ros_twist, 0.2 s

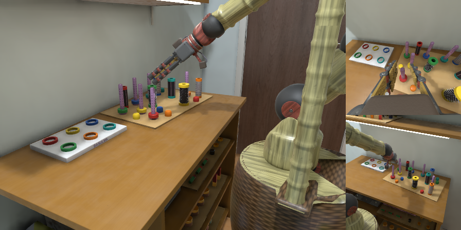R 529 57 184, 69 29 -66, 39 -92 0, 38. Camera -102 790 390, 57 -74 -36, -80 -60 -1

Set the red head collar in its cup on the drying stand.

twist: {linear: {x: 0.013, y: 0.027, z: -0.017}, angular: {x: 0.01, y: -0.02, z: 0.01}}
gripper: {position: 0.038}
